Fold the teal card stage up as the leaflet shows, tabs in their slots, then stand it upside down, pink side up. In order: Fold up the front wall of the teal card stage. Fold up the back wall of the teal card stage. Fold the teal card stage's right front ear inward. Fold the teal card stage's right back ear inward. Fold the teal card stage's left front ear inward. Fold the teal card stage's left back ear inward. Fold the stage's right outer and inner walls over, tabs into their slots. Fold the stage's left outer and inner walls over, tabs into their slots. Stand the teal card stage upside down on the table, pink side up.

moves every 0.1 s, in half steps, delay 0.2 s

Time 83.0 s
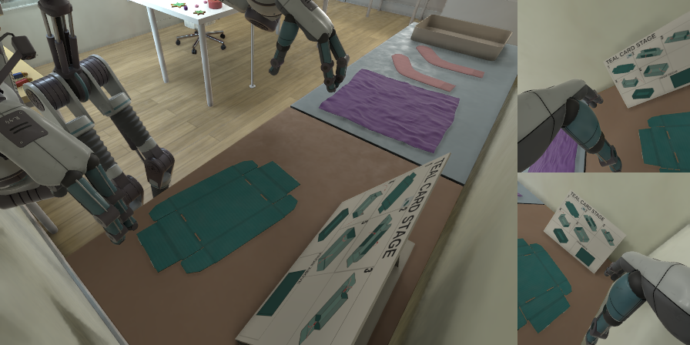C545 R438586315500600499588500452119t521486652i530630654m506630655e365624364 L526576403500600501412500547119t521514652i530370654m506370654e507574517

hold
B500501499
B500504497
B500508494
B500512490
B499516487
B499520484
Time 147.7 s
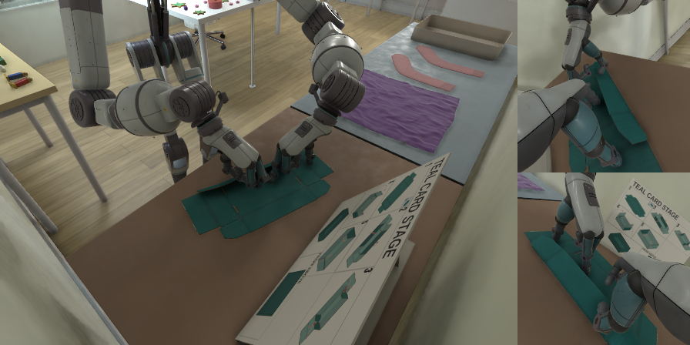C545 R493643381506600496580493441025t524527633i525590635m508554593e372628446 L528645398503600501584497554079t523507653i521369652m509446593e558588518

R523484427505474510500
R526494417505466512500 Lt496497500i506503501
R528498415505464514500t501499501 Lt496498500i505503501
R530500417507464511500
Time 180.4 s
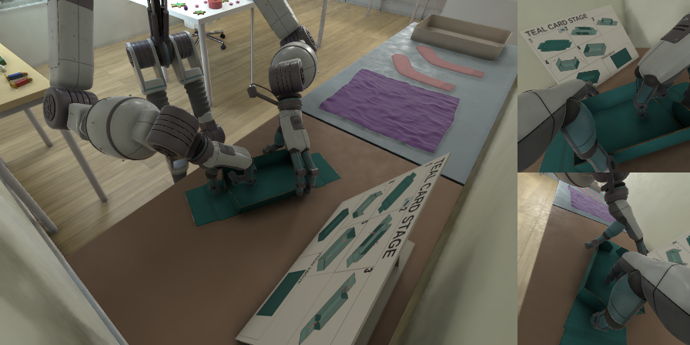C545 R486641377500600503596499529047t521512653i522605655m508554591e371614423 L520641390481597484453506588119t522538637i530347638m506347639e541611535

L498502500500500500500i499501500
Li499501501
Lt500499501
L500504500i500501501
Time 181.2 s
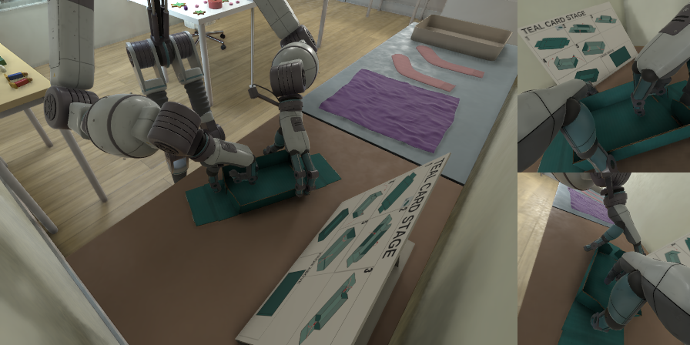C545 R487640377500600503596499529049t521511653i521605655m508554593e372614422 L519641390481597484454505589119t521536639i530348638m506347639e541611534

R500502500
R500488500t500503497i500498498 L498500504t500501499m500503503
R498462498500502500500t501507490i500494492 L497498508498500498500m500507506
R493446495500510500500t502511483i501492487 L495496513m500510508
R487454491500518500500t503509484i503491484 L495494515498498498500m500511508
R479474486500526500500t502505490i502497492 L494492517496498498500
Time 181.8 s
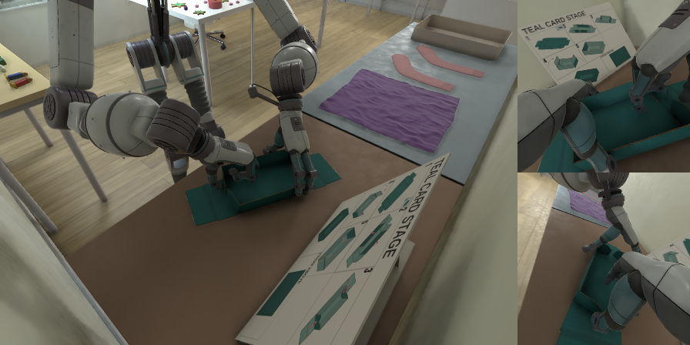C545 R487637377500600503596499528042t522515649i522601652m508554593e372613421 L519641391481597484454506589119t521537638i530349639m506350642e541611535

R472490483498534500500t500504496i501497494 L494494517t500494504i500503502m500499498
R470498481498538500500i500500501 L495496513t500489506i500507503m500498496
R472500481498538498500t500505499i500496500m500500498 Lt500485508i500509504m500500498
R472500479498536498500t500499500i500498498m500501500 Lt500490505m500503501
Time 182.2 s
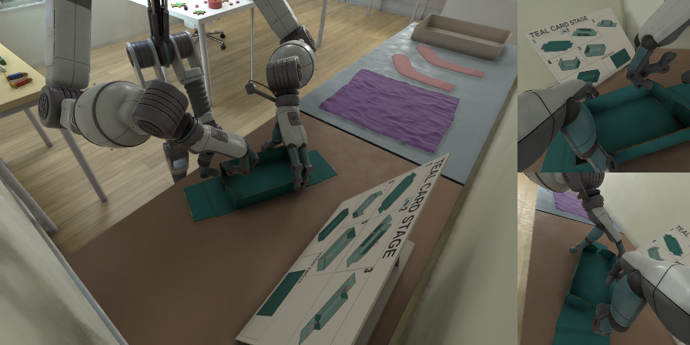C545 R483630374501600503599499511029t524525633i524593637m508554593e367613422 L518640394482597482453508588119t521536638i529350639m506359648e541612538

R470502481498536500500t501500500i501497497m500500499 L500502500500500500500t500492504i500506504m500506503
R470500479498538500500t500504499i501495496m500500497e481516530 Lt500494502i500505503
R470502481498538500500t500499500i500501500m500500501 Lt500494502i500505503m500505502
R472500481498538500500i500502501 L500500500t500494502i500505503m500505503
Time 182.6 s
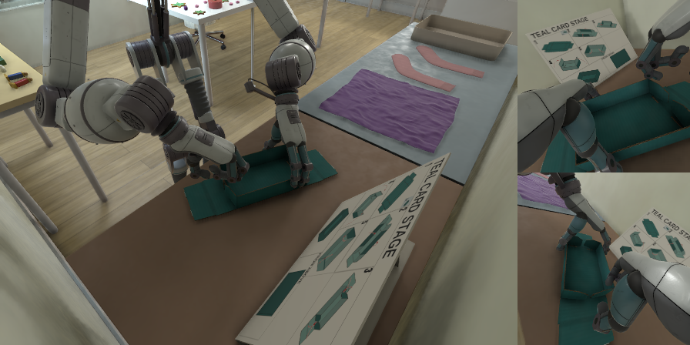C545 R477630370502600502599498485025t524526633i525590635m508555592e361616427 L518639395482597482453508588119t521522646i529359644m506360647e541612539

R472502481498538500500t500497501 Lt500495501i500505503m500505503
R472506481498538500500 Lt500495502i500505503m500505503
R472512481496536500500 Lt500494502i500505503m500506502
R472518481496536500500 L500502500t500493502i500505503m500506502
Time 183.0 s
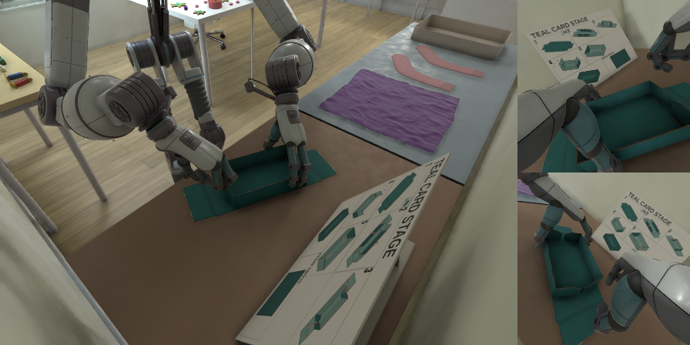C545 R471630366503600501591498458026t524526633i525590635m508555593e358619433 L518639395482597481453508588119t522516648i529365648m506365650e541612539

R472526481498538500500 L500506500t499492502i500506503m500507502
R470532481498538500500 L500508500i500508503m500508502
R472532481498538500500 Li500509503m500509502
R472534481496538500500 Lt498492501
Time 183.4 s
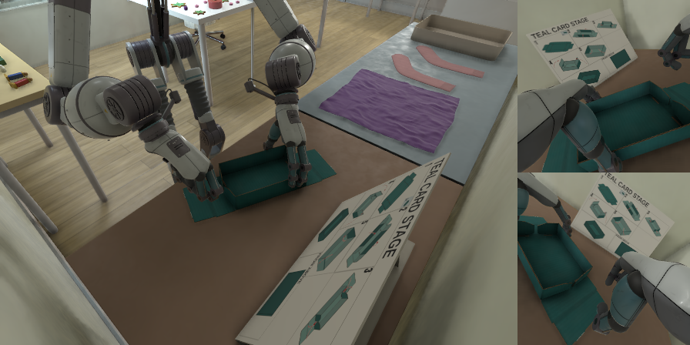C545 R465633362503600499577497436026t524526633i525590635m508555593e357623440 L518639395482597481453509588119t522515649i529365649m506366652e541612539

R472532481496538500500 Li500509503
R476530482498532500500
R480524484498526502500
R489516489498518502500 Lt498493501i500510503
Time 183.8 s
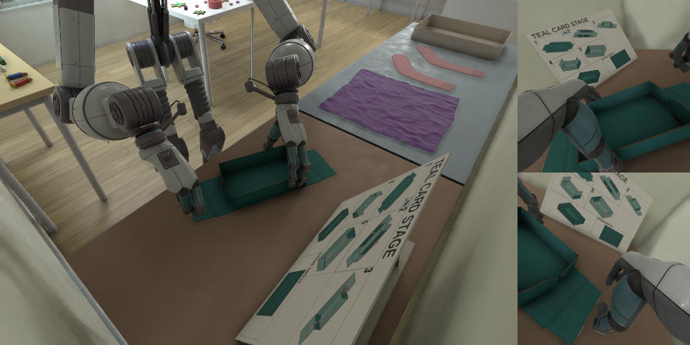C545 R459640358503600497557495418026t524526633i525590635m508555593e358627448 L518639395482597481453509588119t522515649i530366650m506366652e541612539

hold
R500502498
R500502500
R500502500500500500500
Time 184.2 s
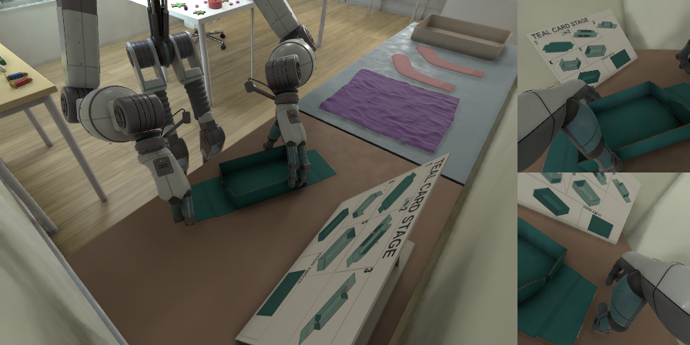C545 R456643355502600495545495411026t524526633i525590635m508555593e361629452 L518639395482597481453509588119t523515649i530366650m506366652e541612539

R496510504500504500500 Lt497493501i500511504
R491522515500508500500
R492532519500508500500
R497532512
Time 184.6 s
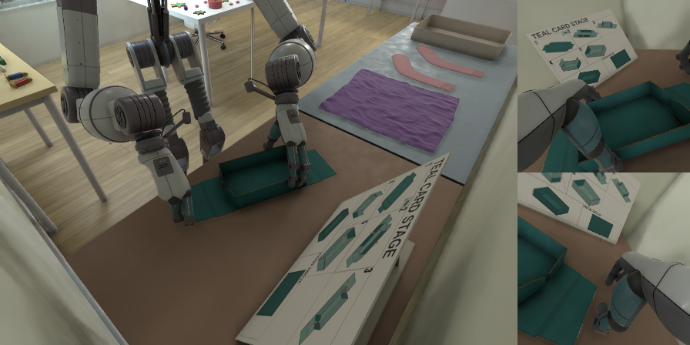C545 R455644356502600495544495411026t524526633i525590635m508555593e360629452 L518639395482597481453509588119t522515649i530366650m506366652e541612539

R507524505
R512512503
R516506504
R517504506
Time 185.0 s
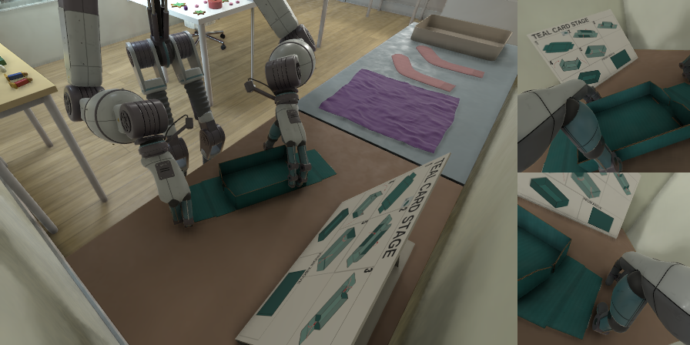C545 R455649358502600495541495409026t524526633i525590635m508555593e360631457 L518639395482597481453509588119t522515649i530366650m506366652e541612539

R515504507
Lt497494501i500513504m501508502
Rt503499501
hold
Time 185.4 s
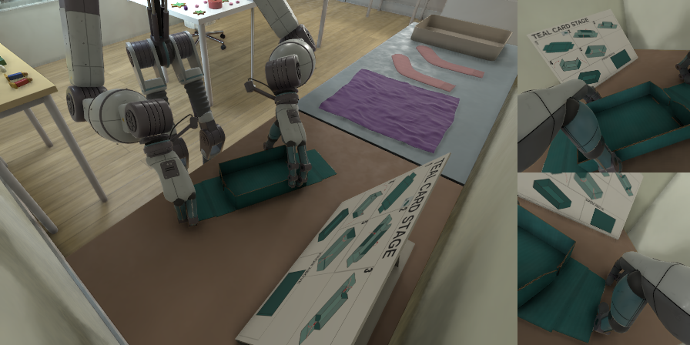C545 R457649359502600495541495409026t522527633i525590635m508555593e362631457 L518639395483597481453509588119t522515649i530366650m506366652e541612539

Rt504499501
R506502501
R508496503
R508488503t505499502
R511480505t505499501
R513474505i499500500
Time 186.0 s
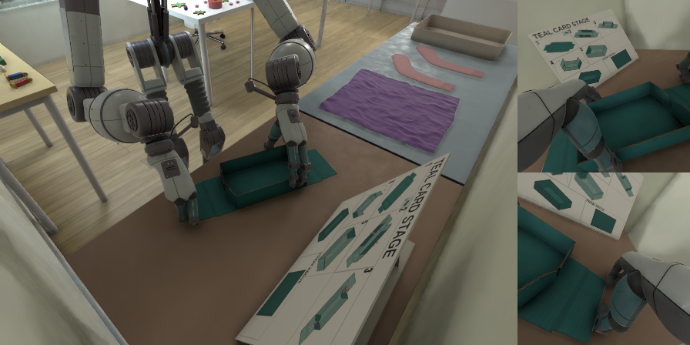C545 R457649360502600495541495409026t522526633i525590635m508555593e362631457 L518639395483597481453509588119t521516649i530366650m506367653e541612539

R519470506t506500500
R525468510 Lt500493501i500512503m500507501
R531470513
R536474517t507500500i500500499
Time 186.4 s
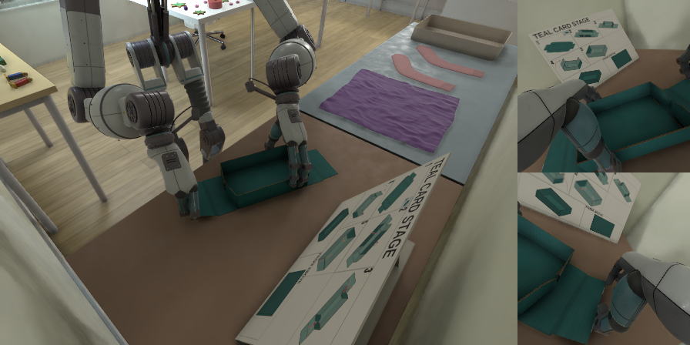C545 R459643360502600495542495409026t522526634i525590635m508555593e364631456 L518639395483597481452509588119t520516649i529366650m506366653e541612539

R540480516i500500499
R542490518i500499500
R544498518t504499501i500500501
R525498510t502499501 Lt501493501
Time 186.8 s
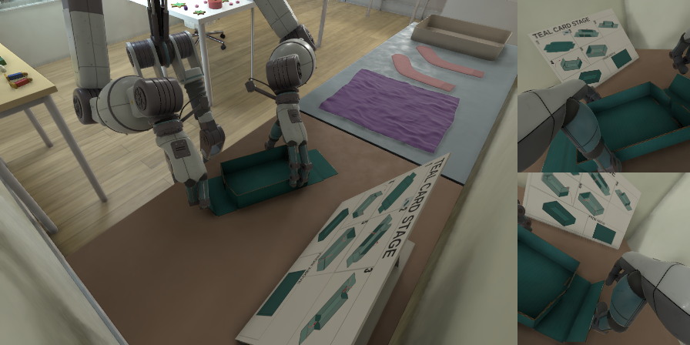C545 R465637363502600495542495409026t527526633i525590634m508555593e369631454 L518639395483597481453509588119t520515649i529366650m505366653e541612539

R493484495t500499501
R464482481t499500501
R443500473t497500500
R443528473t496501499
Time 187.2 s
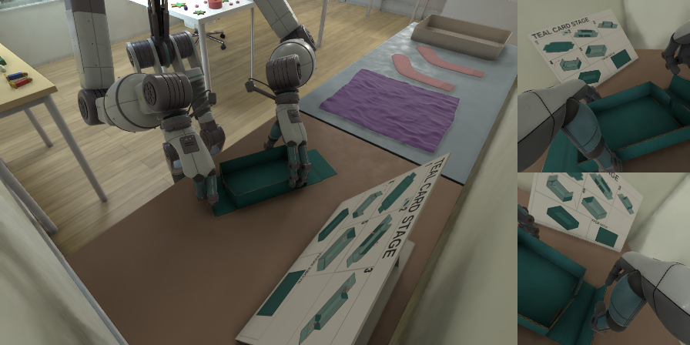C545 R468635364502600495541495409027t529525634i525590635m508555593e373631453 L518639395482597481453509588119t522515649i530367650m506366653e541612539

R456552480
R481562492
R511560505t499500500
R536544515
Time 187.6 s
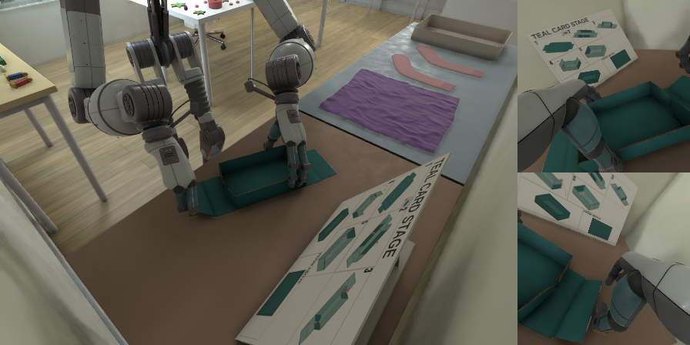C545 R458641360502600495541495409026t525526633i525590635m508555593e365631454 L518639395483597481453509588119t522516649i530367650m506367653e541612539

R548528522
R546514520
R538506514
R525504510
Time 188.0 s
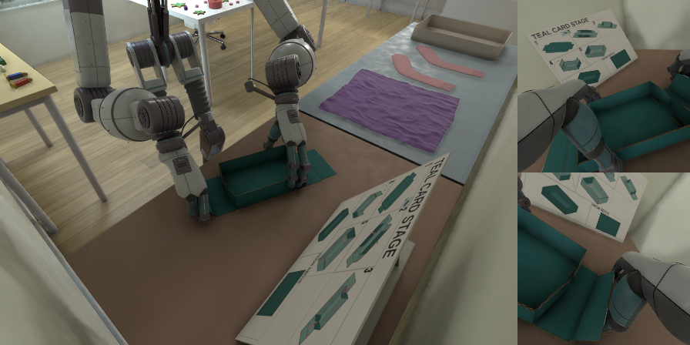C545 R465649363502600495541495409026t524526633i525590635m508555593e367632458 L518639395483597481453509588119t522516649i530367650m506367653e541612539

R519504508
R517502508
R513498507t502499501
R508492503t503499501
